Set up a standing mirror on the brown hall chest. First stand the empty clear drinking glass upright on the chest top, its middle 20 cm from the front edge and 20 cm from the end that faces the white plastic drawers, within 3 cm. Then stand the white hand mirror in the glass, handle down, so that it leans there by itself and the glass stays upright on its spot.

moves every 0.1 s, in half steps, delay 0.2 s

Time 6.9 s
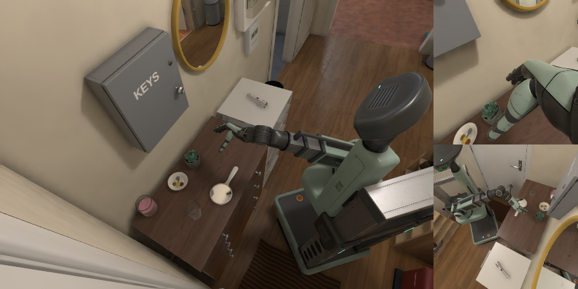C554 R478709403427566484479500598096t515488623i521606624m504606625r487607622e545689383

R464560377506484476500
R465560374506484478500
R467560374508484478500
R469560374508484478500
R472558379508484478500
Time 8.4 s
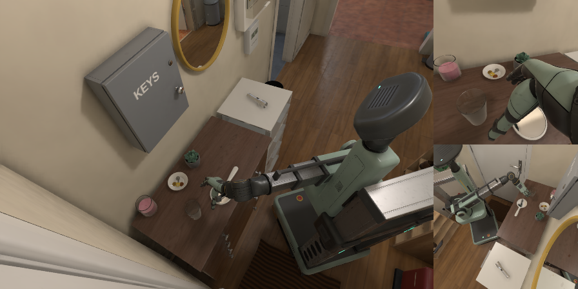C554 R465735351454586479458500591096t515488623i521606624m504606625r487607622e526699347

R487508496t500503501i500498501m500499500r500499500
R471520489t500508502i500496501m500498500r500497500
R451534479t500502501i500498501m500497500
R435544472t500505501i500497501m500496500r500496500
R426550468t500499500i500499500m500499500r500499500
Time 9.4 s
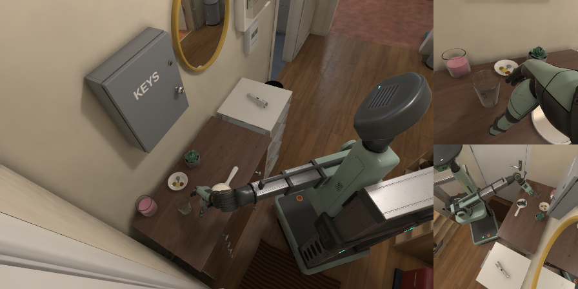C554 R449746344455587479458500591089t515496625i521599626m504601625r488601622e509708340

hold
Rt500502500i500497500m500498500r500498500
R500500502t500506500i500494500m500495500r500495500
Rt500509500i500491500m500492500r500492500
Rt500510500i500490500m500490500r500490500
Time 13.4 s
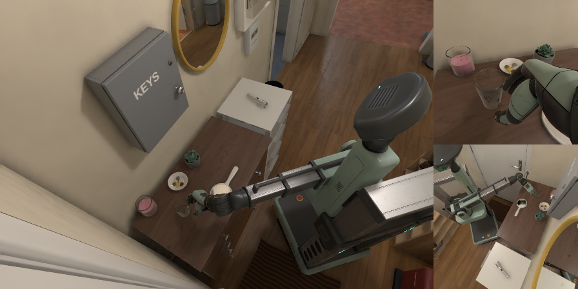C554 R446748343455587479458500591046t515516624i521577626m504577625r488578622e507710339

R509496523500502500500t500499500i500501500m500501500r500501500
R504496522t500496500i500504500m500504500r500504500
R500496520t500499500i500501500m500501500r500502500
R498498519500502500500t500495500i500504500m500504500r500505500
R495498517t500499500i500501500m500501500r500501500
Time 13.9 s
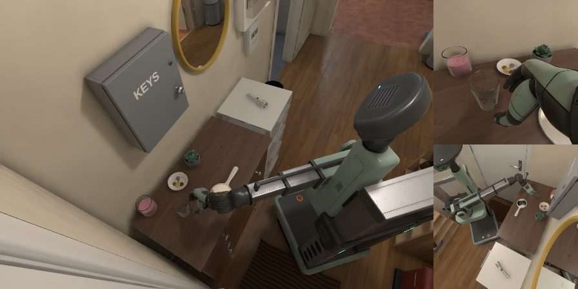C554 R447748346455587479458500591055t515512624i521582626m504582625r488582622e508710342

R495498517498504500500t501496500i500504500m500504500r500504500
R495496517t501499500i500501500m500501500r500501500
R495496517t500496500i500504500m500504500r500504500
R496496519500502500500t500499500i500501500m500501500r500501500
R494496520t500496500i500504500m500504500r500504500
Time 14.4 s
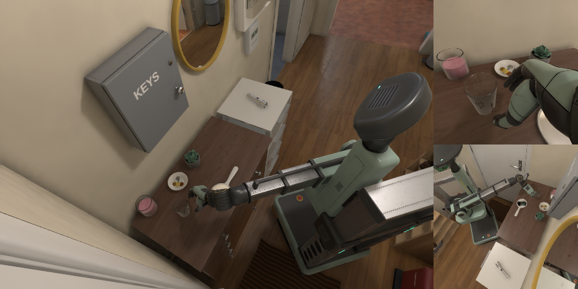C554 R446748349454587480460500592062t515508624i521586626m504586625r488586622e507709344

R493498518500502500500t500493500i500506500m500507500r500506500
R496498513t500490500i500510500m500510500r500509500
Rt500489500i500510500m500511500r500511500
Rt500491500i500508500m500508500r500509500
hold
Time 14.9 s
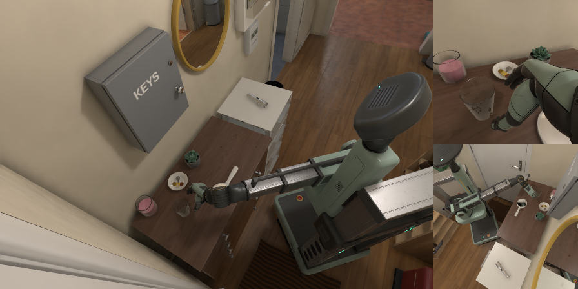C554 R445748352454587480461500592082t515498624i521596626m504596626r488596622e506709346

hold
hold
R485498497t500501500r500499500
R467498488t500502500m500499500
R447498480t500503501
R434498474t500508502i500496501m500498500r500499500
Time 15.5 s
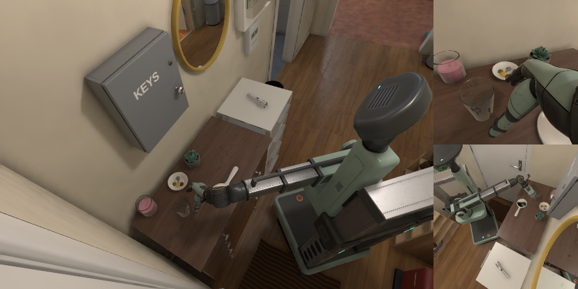C554 R444748352454587480461500592094t515492624i521602626m504602626r487602622e504709345

R436498474500500502500t500501500i500498500m500499500
R445498478t500503500
R465498487t500507501i500498501m500498500
Rt500497499i500501499m500500499
hold
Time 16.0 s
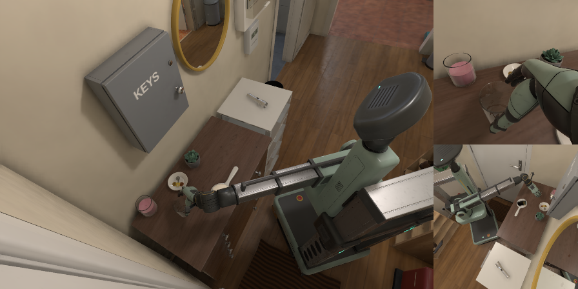C554 R433748347454586480461500592087t515497625i521599626m504600626r488601622e493710340

R498496502500500500500t500496499i500502499m500499500r500499500
Rt500503500i500498500m500495501r500495500
Rt500508500i500493500m500491500r500492500
Rt500510500i500490500m500490500r500490500
R502498502t500510500i500490500m500489500r500490500
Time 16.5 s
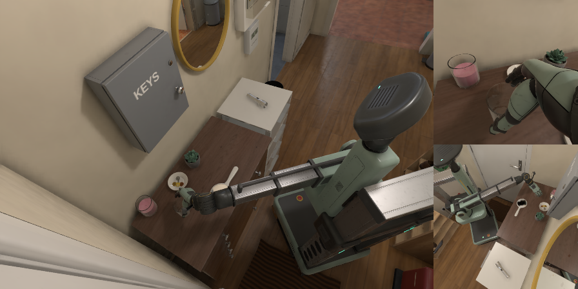C554 R431748346454586480461500592084t515498625i521598625m504596625r488598622e492709340

Rt500510500i500490500m500489500r500490500
Rt500510500i500490500m500489500r500489500
Rt500501500i500499500m500500499r500495500
Rt500508499i500498500m500500499
Rt500515499i500495500m500498499
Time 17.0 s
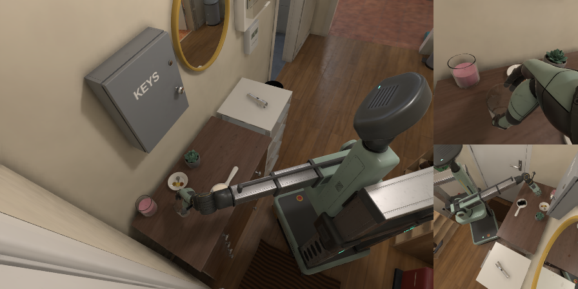C554 R431748346454586481461500592063t515507625i521585625m504584626r488581622e492709340

Rt500516499i500493500m500496500
Rt500516499i500489500m500493500
Rt501516499m500492500r500498500
hold
hold
R503476506
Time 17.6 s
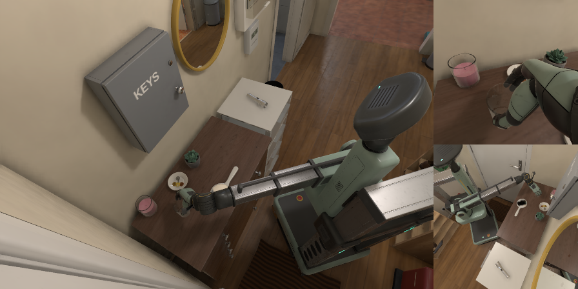C554 R431748346454586481461500592062t515508624i521586626m504585626r488580622e492710340

R507454513
R518426529500504500500
R530412551500506500500
R548422576500512500500
R562444600500516500500
R574468616500518500500
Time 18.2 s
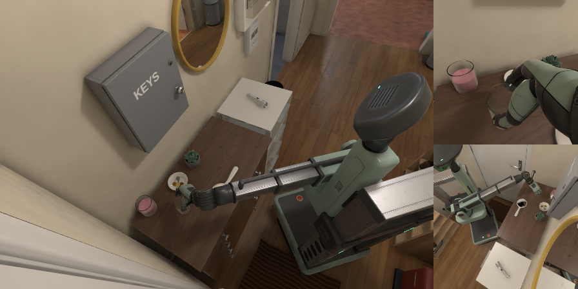C554 R434739350453587481463500593062t515508624i521586626m504585626r488579622e495700344

R578486625500520500500
R580494627500520500500
R580498629500522500500
R580498629500522500500
R580498629500522500500
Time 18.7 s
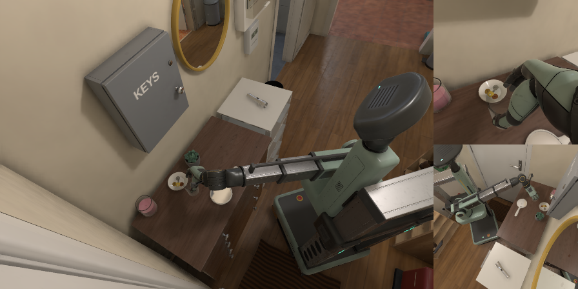C554 R447734372452586487474500597062t515508624i521586626m504585626r488579622e507697360

R580498629500522500500
R580500629502522500500
R580500627502522500500
R580500629502522500500
R580498629500524500500
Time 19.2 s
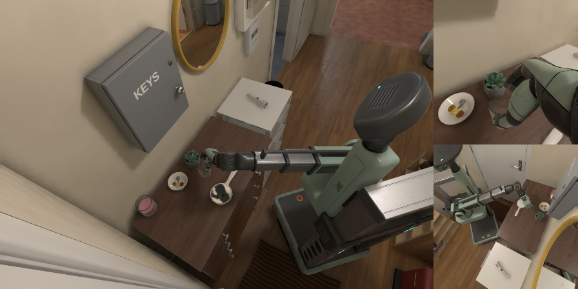C554 R462734396450586494488500599062t515508624i521586626m504585626r488579622e519698377

R580498629500524500500
R580500627500522500500
R577504623500522500500
R568520607500518500500
R554538587502514500500
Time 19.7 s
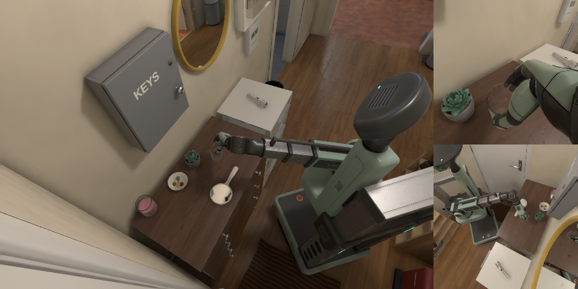C554 R477734421450586501502500600062t515508624i521586626m504585626r488579622e530699393

R538558560
R524566538
R514560522
R509548513500502500500
hold
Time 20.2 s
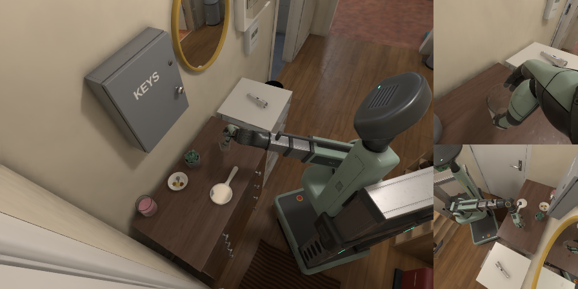C554 R485743435450586505509499600062t515508624i521586626m504585626r488579622e535708401

R505514503
hold
R502500502
hold
hold
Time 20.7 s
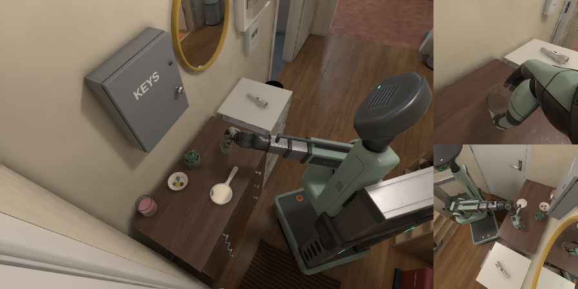C554 R486748436450586506510499599062t515508624i521586626m504585626r488579622e536711402

Rt502515500i499493500m501494499
Rt501502501i499507498m501502498r500504500
Rt501481499i500525493m500518496r500515499
Rt504462488i500537486m500536488r500530495
Rt499461483i501534484m500537486r500539487
Rt498475484r500534484
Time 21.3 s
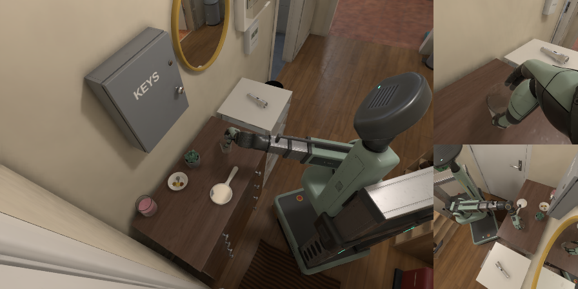C554 R486748435450586506510499599087t516498625i521602622m504597623r488590622e536711402

Rt497489490i500508494m500510494r500521488
Rm500505497
Rm500503498r500503498
R502488500500498500500
R502470498500494498500
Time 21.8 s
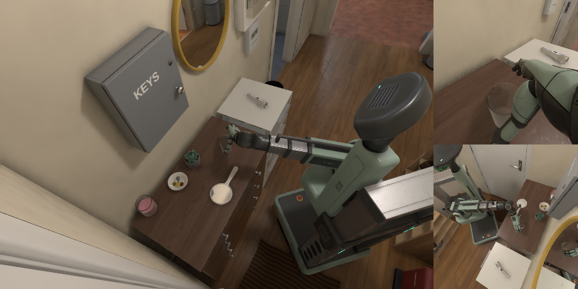C554 R486748435450587506510499599096t515464606i521629607m504629609r487630605e536711402

R500444492503486495500
R498420482505476493500
R496418468506468489500
R493436454507460486500
R491460445509456486500
